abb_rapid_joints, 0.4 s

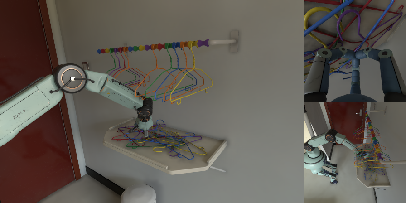R joints 16 46 72 56 48 -104, 685 -46 49, 44 48 -76, 45 61 65, 1, tips 0 -9 133, 7 6 133, -7 6 133. Torso joints 247. Base. Camera -37 -719 490, 74 61 -27, 62 -78 -7
MoveAbsJ [15.6,46.1,71.5,56.4,47.5,-104.4], vmax, fine, tool0;
g_MoveTo 1.4;
Set_thumb [0.0,-8.5,132.5];
Set_index [6.5,5.8,133.2];
Set_middle [-6.9,5.5,133.2];
Set_torso [246.6];
Set_base [0.0,0.0,0.0];

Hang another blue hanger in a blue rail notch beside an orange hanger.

MoveAbsJ [21.7,38.6,88.9,83.8,53.4,-141.0], vmax, fine, tool0;
g_MoveTo 0.0;
Set_thumb [0.0,2.0,125.1];
Set_index [-6.0,-3.7,121.2];
Set_middle [6.1,-3.5,121.2];
